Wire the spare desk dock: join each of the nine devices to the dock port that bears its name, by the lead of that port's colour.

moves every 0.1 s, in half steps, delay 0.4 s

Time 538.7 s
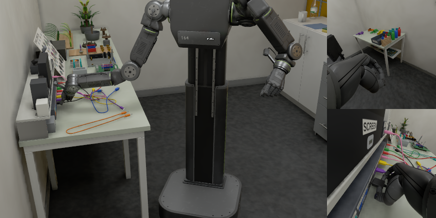C524 R360702718452588495490500600008t514525591i515553592m506538552r491536547l482535543e458651697 L591642586451587510519500598000t514464590i516454592m505463557r492465551l482466546e574549610

hold
R495500503502496501500t504525484i506474479
R494502505502494501500t505526483i507473478
R491502503502494501500i507473477
R489502503502494501500
R485502500501494502500
R484500497
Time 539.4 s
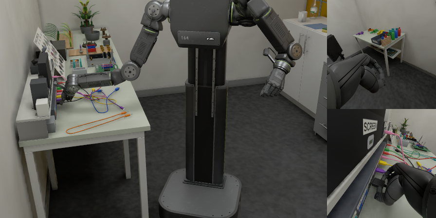C524 R360702718452588495489500599008t514525591i515553592m506538552r491536547l482535543e458651698 L591642586451587510519500598000t514464590i516454592m505463557r492465551l482466546e574549610

hold
R490500499
hold
hold
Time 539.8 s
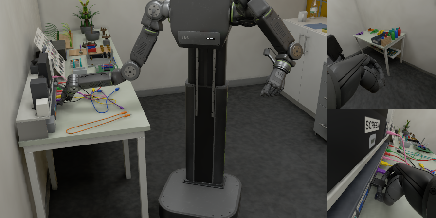C524 R359702718452587494485499599008t514525591i515553592m506538552r491536547l482535543e457651699 L591642586451587510519500598000t514464590i516454592m505463557r492465551l482466546e574549610

hold
R494498500504492499500
R493498502508488500500
R491498502510488501500
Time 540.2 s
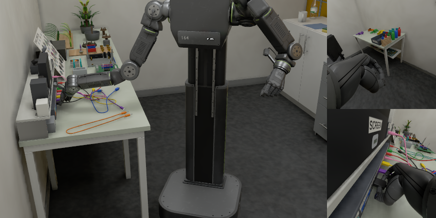C524 R358703718452587494485499599008t514525591i515553592m506538552r491536547l482535543e457650699 L591642586451587510519500598000t514464590i516454592m505463557r492465551l482466546e574549610

R489500501508492502500
R490500499
hold
R490498499500498500500
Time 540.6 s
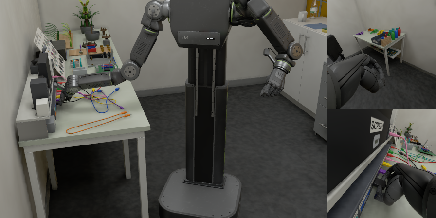C524 R358702718452587495480495598008t514525591i515553592m506538552r491536547l482535543e458651700 L591642586451587510519500598000t514464590i516454592m505463557r492465551l482466546e574549610

hold
hold
R496498501t503521488i505477484
R499498502t501508497i502491496
R502498501t500499500i500501500
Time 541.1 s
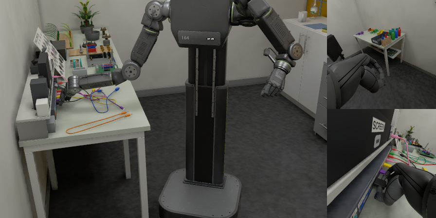C524 R358702718452587495479493597008t514525591i515553592m506538552r491536547l482535543e458651700 L591642586451587510519500598000t514464590i516454592m505463557r492465551l482466546e574549610

Rt500499500
Rt500498500i499502500
R502496501t500497500i500502500
R512486503t500497500i500503500
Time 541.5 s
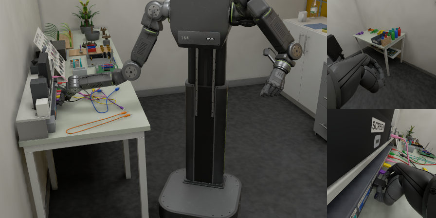C524 R358702718451587495478493597008t514525591i515553592m506538552r491536547l482535543e459652700 L591642586451587510519500598000t514464590i516454592m505463557r492465551l482466546e574549610

R525474505500498500500e531516507
R547462512500494500500m500499502r500500501l500500501e557526513
R565456513500488500500m500499505r500498505l500498504e578530519
R578454504500474500500t500501500i500499499r500499504l500499503e595530530
